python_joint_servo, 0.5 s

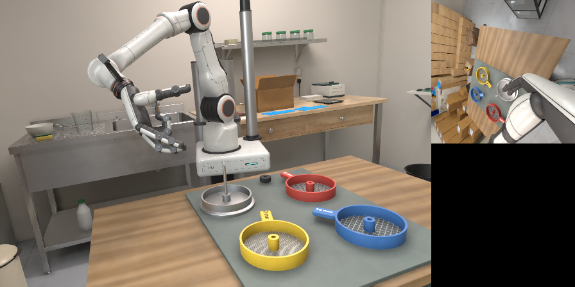R joints 49 7 112 17 102 -11, 485 -125 248, 18 98 -11, 44 -18 -88, 136, tips 21 -16 175, 34 148 177, 9 149 178, -14 57 94, -31 55 85. Torso joints 505. Base. Camera 1316 -67 379, -97 3 -25, 6 99 -8
arm.servo_j([0.858, 0.126, 1.955, 0.293, 1.781, -0.198])
arm.gripper.move(0.136)
arm.move_thumb(0.021, -0.016, 0.175)
arm.move_index(0.034, 0.148, 0.177)
arm.move_middle(0.009, 0.149, 0.178)
arm.move_ring(-0.014, 0.057, 0.094)
arm.move_little(-0.031, 0.055, 0.085)
torso.move(0.505)
base.move(0.000, 0.000, 0.000)

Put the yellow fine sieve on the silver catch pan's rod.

arm.servo_j([0.416, 0.326, 1.542, -0.322, 1.863, 0.509])
arm.move_thumb(0.021, -0.015, 0.175)
arm.move_little(-0.030, 0.055, 0.085)
